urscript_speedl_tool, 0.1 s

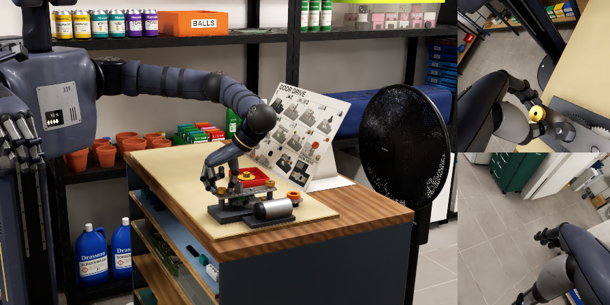R -373 284 910, 0 100 0, 82 0 -58, 96, tips 15 -12 123, 21 106 124, 4 106 125, -13 107 122, -28 104 102. L -18 495 1313, 0 100 -1, 98 0 -18, 23, tips 16 -27 125, 24 -64 125, 7 -64 125, -10 -42 56, -22 -41 51. Base. Camera 590, 0 29 96, 100 0 0

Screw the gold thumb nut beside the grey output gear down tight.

speedl(in_tool([0.000, 0.000, 0.000, 0.00, 0.00, 0.00]), a=5) # right
rq_move(0) # right
set_thumb([0.000, 0.000, 0.000]) # right
set_index([0.000, 0.000, 0.000]) # right
set_middle([0.000, 0.000, 0.000]) # right
set_ring([0.000, 0.000, 0.000]) # right
set_little([0.000, 0.000, 0.000]) # right
speedl(in_tool([0.000, 0.006, -0.008, 0.05, -0.07, -0.79]), a=5) # left
rq_move(173) # left
set_thumb([-0.002, 0.019, -0.010]) # left
set_index([-0.001, -0.018, -0.001]) # left
set_middle([0.000, -0.029, -0.001]) # left
set_ring([0.001, 0.008, 0.012]) # left
set_little([0.000, 0.000, 0.000]) # left
set_base([0.000, 0.000, 0.00])
